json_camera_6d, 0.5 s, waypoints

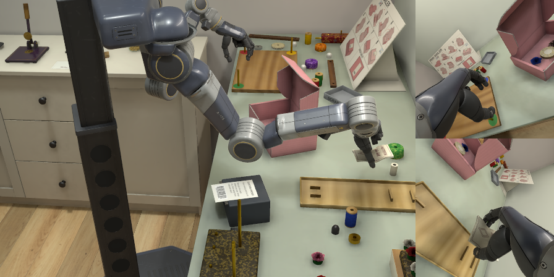R 439 45 1481, 40 78 48, 3 -54 84, 58, tips 15 9 124, 24 82 125, 6 82 126, -10 41 65, -21 39 59. L 111 -290 1942, 18 83 53, -98 13 13, 50, tips 15 -14 124, 24 -79 125, 6 -79 126, -10 -40 66, -22 -39 60. Base. Camera 978, -4 -84 -54
{"right": {"position": [0.439, 0.045, 1.481], "rotation": [-0.914, 0.325, 0.243, 0.033, -0.537, 0.843], "gripper": 0.058, "thumb": [0.015, 0.009, 0.124], "index": [0.024, 0.082, 0.125], "middle": [0.006, 0.082, 0.126], "ring": [-0.010, 0.041, 0.065], "little": [-0.021, 0.039, 0.059]}, "left": {"position": [0.111, -0.290, 1.942], "rotation": [-0.034, 0.541, -0.840, -0.983, 0.133, 0.126], "gripper": 0.050, "thumb": [0.015, -0.014, 0.124], "index": [0.024, -0.079, 0.125], "middle": [0.006, -0.079, 0.126], "ring": [-0.010, -0.040, 0.066], "little": [-0.022, -0.039, 0.060]}, "base": [0.000, 0.000, 0.000]}

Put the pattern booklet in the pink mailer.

{"right": {"position": [0.268, 0.001, 1.557], "rotation": [-0.914, 0.371, 0.162, -0.067, -0.534, 0.843], "gripper": 0.042, "thumb": [0.015, 0.013, 0.124], "index": [0.023, 0.080, 0.125], "middle": [0.006, 0.080, 0.125], "ring": [-0.010, 0.041, 0.065], "little": [-0.021, 0.039, 0.059]}, "left": {"position": [0.111, -0.291, 1.943], "rotation": [-0.034, 0.541, -0.841, -0.983, 0.134, 0.126], "gripper": 0.050, "thumb": [0.015, -0.014, 0.124], "index": [0.024, -0.079, 0.125], "middle": [0.006, -0.079, 0.126], "ring": [-0.010, -0.040, 0.066], "little": [-0.022, -0.039, 0.059]}, "base": [0.000, 0.000, 0.000]}
